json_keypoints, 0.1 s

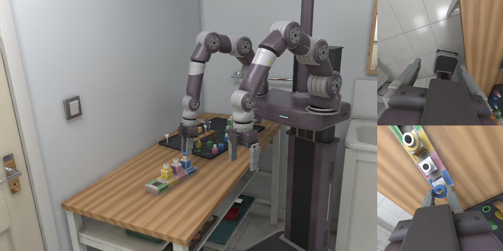R 446 -238 114, 16 -2 -99, -12 -99 0, 33. L 483 172 212, 0 0 -100, 0 -100 0, 94. Base. Camera 1270 996 742, -53 -78 -32, -81 58 -5
{"right": {"points": [426.2, -235.1, 232.7, 448.8, -211.5, 114.2, 442.2, -264.0, 114.3]}, "left": {"points": [482.9, 172.2, 331.7, 482.6, 115.4, 211.6, 482.6, 229.4, 211.8]}, "base": [0.0, 0.0, 0.000]}

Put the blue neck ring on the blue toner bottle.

{"right": {"points": [426.3, -235.6, 226.6, 448.3, -214.5, 108.2, 442.5, -261.1, 108.1]}, "left": {"points": [482.7, 172.2, 331.7, 482.5, 115.4, 211.6, 482.5, 229.4, 211.7]}, "base": [0.0, 0.1, 0.000]}
